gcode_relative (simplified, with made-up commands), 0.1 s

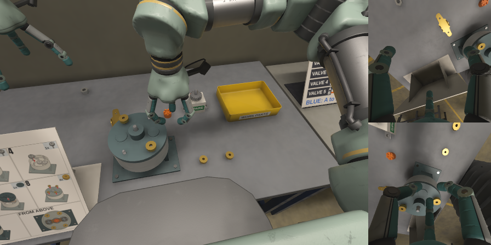R 400 -37 218, 0 0 -100, -98 20 0, 36, tips 0 -26 146, 22 13 146, -23 13 147. L 554 287 308, 0 0 -100, 0 -100 0, 142, tips 0 82 147, 71 -41 147, -71 -41 147. Camera 100 -13 575, 60 -11 -79, -18 -98 0

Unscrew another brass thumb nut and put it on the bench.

T1 G91 G1 X10.6 Y23.2 Z0.0 A-0.1 B0.1 C-11.0 S35.9
T2 G91 G1 X0.1 Y0.4 Z-0.2
